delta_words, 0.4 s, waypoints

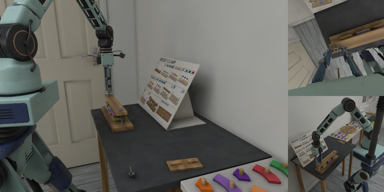R -194 261 1140, 0 100 0, 28 0 -96, 39. Base. Camera 386, -1 26 96, 100 3 0

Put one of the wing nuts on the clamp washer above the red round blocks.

R down 4 close 8
